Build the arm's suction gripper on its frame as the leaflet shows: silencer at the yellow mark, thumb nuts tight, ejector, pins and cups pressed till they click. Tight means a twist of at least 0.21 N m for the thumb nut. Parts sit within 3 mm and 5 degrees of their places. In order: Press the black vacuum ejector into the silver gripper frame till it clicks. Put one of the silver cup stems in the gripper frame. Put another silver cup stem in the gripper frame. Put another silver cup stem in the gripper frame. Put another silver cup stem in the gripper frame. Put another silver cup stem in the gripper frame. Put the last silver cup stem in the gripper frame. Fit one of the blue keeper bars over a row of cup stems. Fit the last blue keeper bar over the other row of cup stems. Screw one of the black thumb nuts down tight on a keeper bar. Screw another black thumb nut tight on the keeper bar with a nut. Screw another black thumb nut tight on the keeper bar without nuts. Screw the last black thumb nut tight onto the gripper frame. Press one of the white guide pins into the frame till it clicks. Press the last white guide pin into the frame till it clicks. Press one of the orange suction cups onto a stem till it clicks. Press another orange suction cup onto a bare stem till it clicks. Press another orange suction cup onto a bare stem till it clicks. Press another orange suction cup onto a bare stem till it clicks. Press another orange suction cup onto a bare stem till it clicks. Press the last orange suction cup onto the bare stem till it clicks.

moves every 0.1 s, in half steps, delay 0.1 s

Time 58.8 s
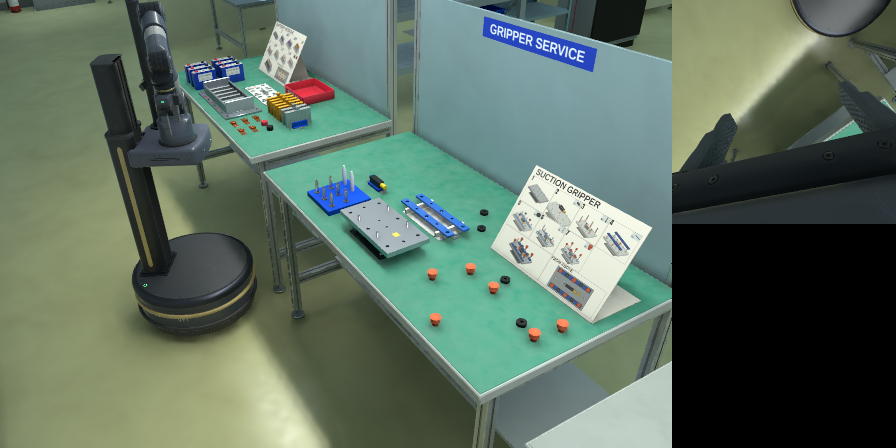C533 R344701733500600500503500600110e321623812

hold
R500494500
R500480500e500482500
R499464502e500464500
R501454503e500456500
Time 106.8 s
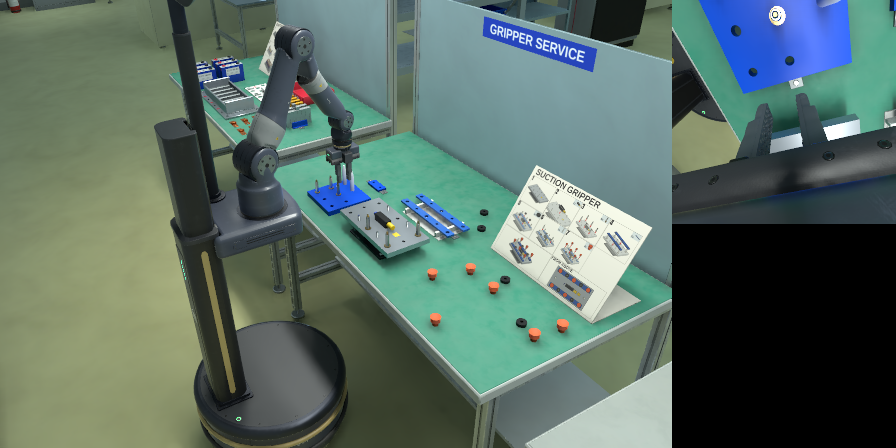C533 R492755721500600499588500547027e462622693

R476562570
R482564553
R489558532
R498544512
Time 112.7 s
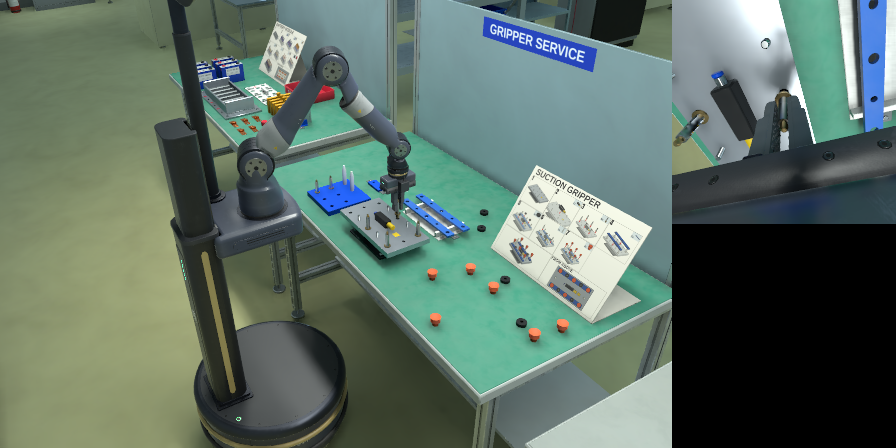C533 R537760674500600500589500547010e488632668

R498520499
R500518500
R500510500
hold
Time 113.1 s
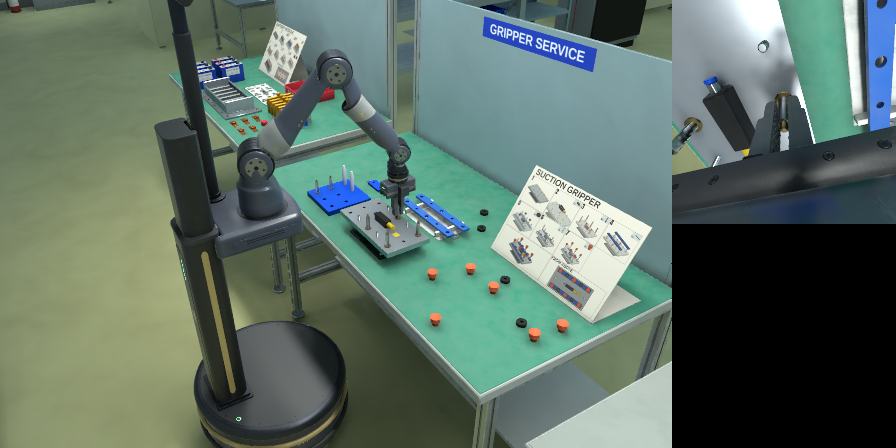C533 R537764674500600500588500547010e490635669

R498500499
hold
R498500499500500500517
hold
hold
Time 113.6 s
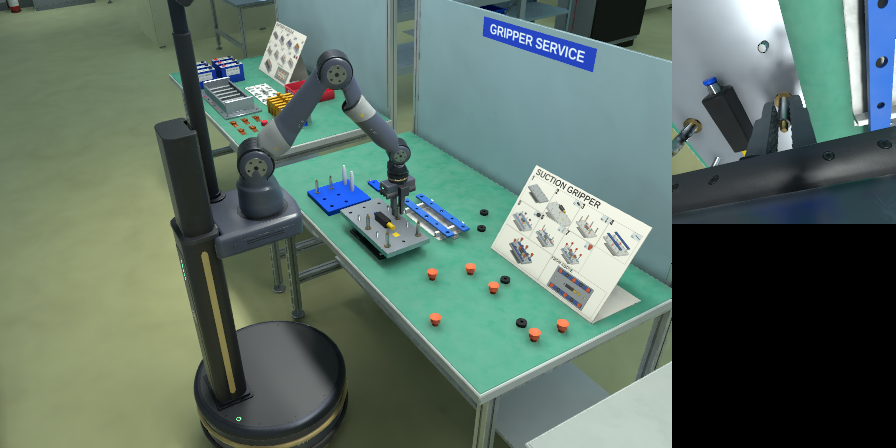C533 R537764674500600500589500547019e490635669

hold
hold
hold
R496466501
R491432508
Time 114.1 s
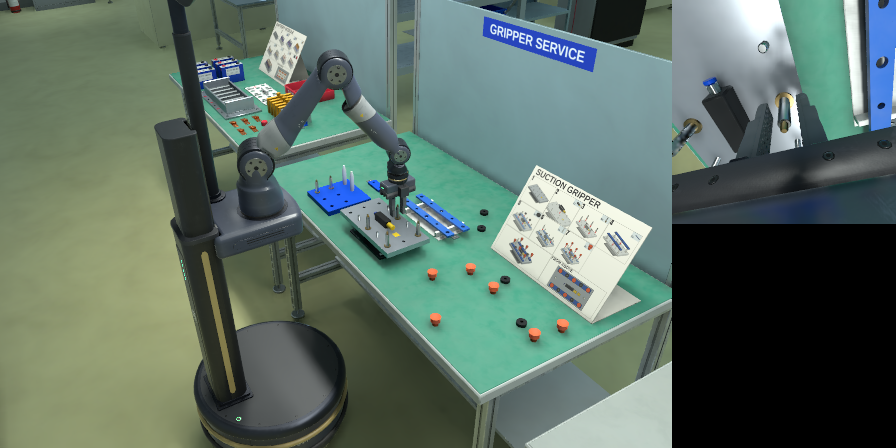C533 R537764674500600500589501547027e490635669

R475416523
R457420538
R441440556
R429470566
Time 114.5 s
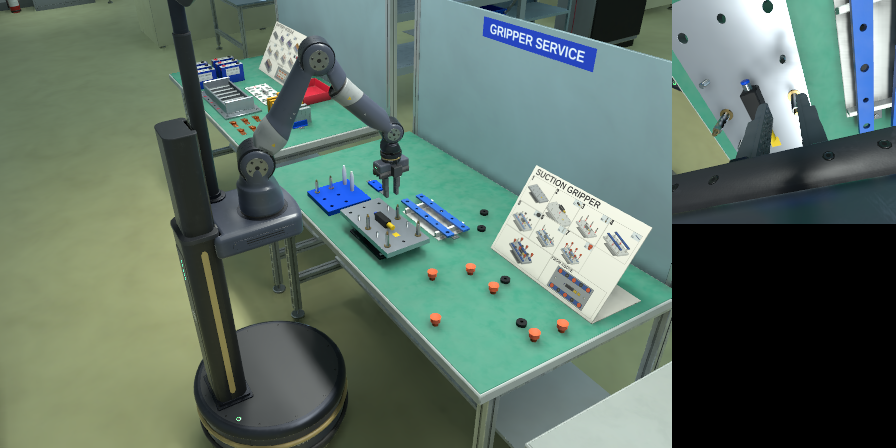C533 R532748679500600500589500547027e478625670

R424492573
R423504575
R421510576
R422512575
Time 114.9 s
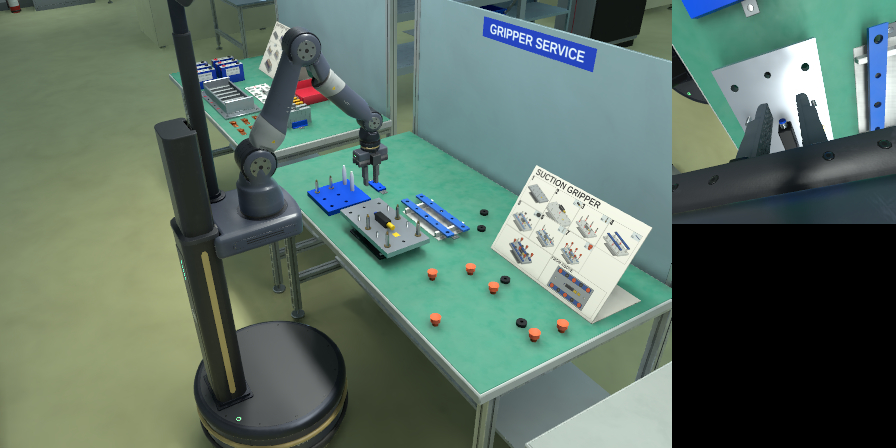C533 R514745697500600499589500547027e467619676

R422512575
R422510575
R423510575
R423512575
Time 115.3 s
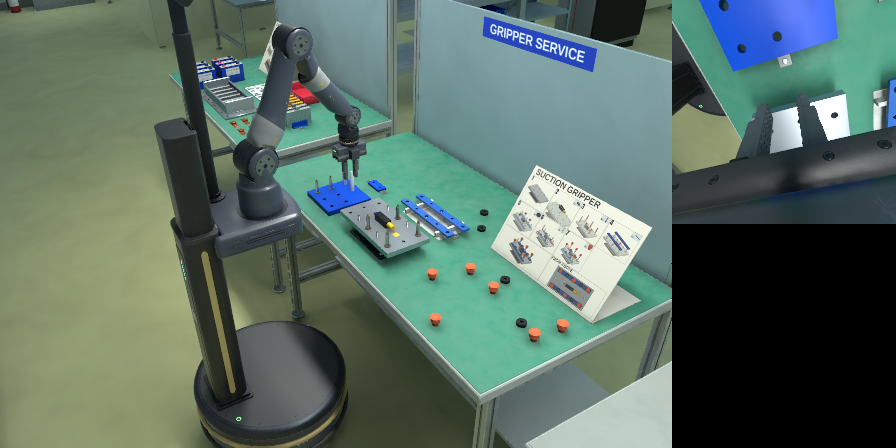C533 R497748714500600499589500547027e460618685

R423512575
R423514575
R424522573
R429534571
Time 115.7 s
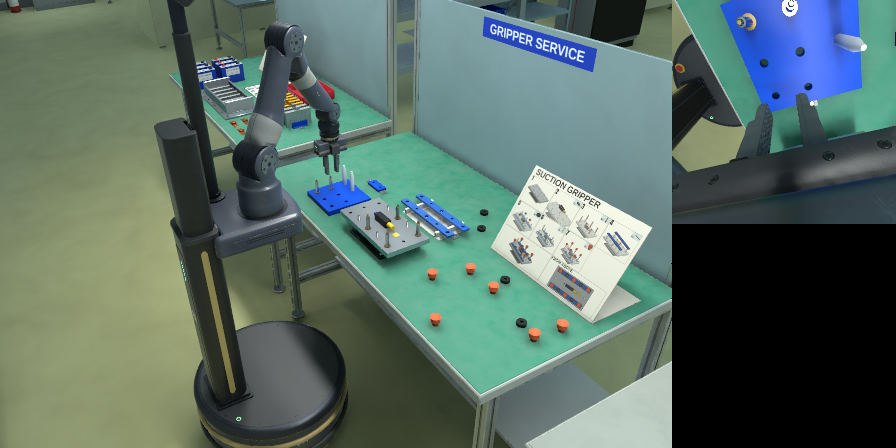C533 R480751731500600499589500547027e454619694

R438556563
R449574550
R471578530
R487574514
